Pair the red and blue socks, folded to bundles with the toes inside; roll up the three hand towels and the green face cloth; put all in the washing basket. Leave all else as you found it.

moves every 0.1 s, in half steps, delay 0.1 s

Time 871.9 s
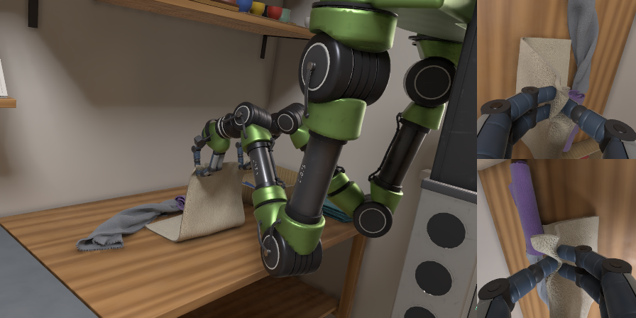C513 R513579572469591528565542436000t500493642i512509645m488508644e605591525 L483578539469591528430458558001t500509643i512492644m488491645e539591453

R535544468493500493500 L535544468493500493500
R535544468491500492500 L535544468491500492500
R536544469491500492500 L535546468492500490500
R536546469492500490500 L535546468492500490500
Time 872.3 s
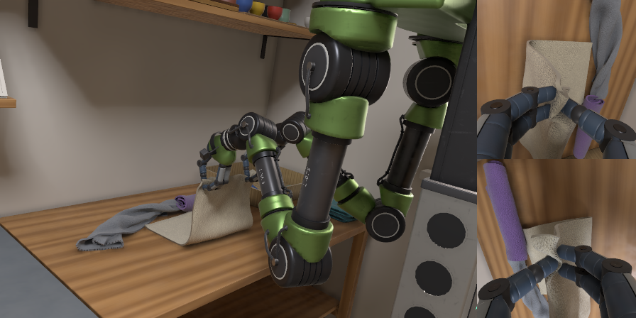C513 R520587566474594523567535434000t500493642i512509645m488508644e612592523 L490587533474594524428465560001t500509643i512492644m488491645e543592445

R537548467492500490500 L537548467492500490500
R537548467492500490500 L537548467491500492500
R537548467492500490500 L537548467491500492500
R537548467492500490500 L537548467492500490500
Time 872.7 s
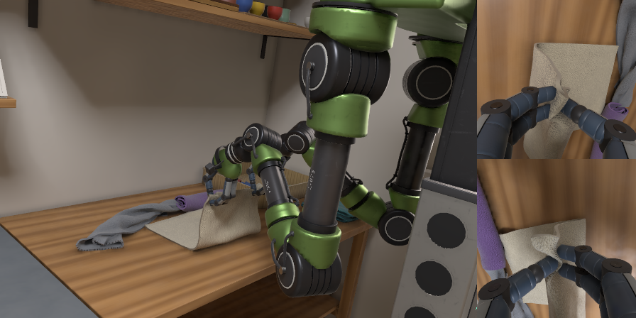C513 R526596561479596519569528433000t500493642i512509645m488508644e620593521 L496596527479596519426472562001t500509643i512492644m488491645e546593438

R537548467493500493500 L539548465492500490500
R539550465493500493500 L539550465494500491500m500516493
R536546469493500493500 L535546468493500493500
R527532477494500494500 L525532476
